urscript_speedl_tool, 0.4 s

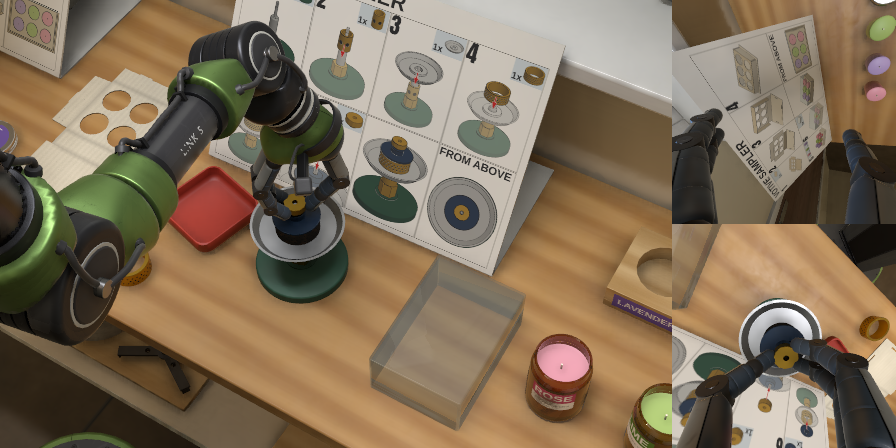R -91 1025 801, -12 99 -2, -98 -12 -13, 14, tips 0 -16 144, 12 15 145, -12 15 145. L -545 874 1200, 8 89 44, -79 33 -52, 126, tips 0 75 145, 12 -74 147, -12 -74 147. Base. Camera 1154, -4 80 60, 100 4 0

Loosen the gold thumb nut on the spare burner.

speedl(in_tool([-0.006, 0.000, -0.001, 0.00, 0.15, -1.25]), a=5) # right
rq_move(255) # right
set_thumb([0.000, 0.000, 0.000]) # right
set_index([0.000, 0.000, 0.000]) # right
set_middle([0.000, 0.000, 0.000]) # right
speedl(in_tool([0.000, 0.000, 0.000, 0.00, 0.00, 0.00]), a=5) # left
rq_move(0) # left
set_thumb([0.000, 0.000, 0.000]) # left
set_index([0.000, 0.000, 0.000]) # left
set_middle([0.000, 0.000, 0.000]) # left
set_base([0.000, 0.000, 0.000])
